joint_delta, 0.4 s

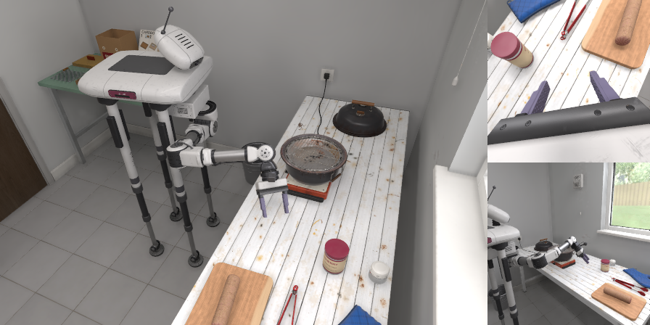R joints 91 102 -81 98 -115 85 66, 690 -459 180, 29 -58 -77, -86 -51 7, 75. Torso joints 455. Base. Camera 847 -1322 1118, -23 75 -62, 96 27 -4

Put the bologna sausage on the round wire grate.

R520475460412435459512500 B500500500
